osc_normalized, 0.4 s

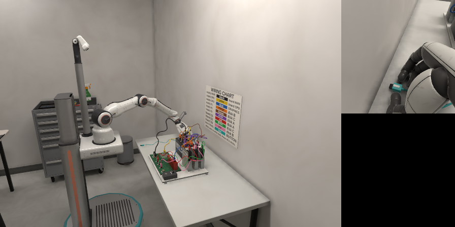R 857 144 -1, 51 -1 -86, -3 -100 0, 15, tips 24 41 155, 24 93 157, 9 62 105, -14 57 94, -30 55 85. Base. Camera 46 -1537 814, 32 90 -29, 94 -34 -1

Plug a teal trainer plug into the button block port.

[-0.002, -0.003, 0.009, 0.000, 0.000, 0.000, 0.92, 0.001, 0.038, -0.001, 0.011, -0.053, 0.000, 0.000, 0.000, 0.000, 0.000, 0.000, 0.000, 0.000, 0.000, 0.000, 0.000, 0.000, 0.000]
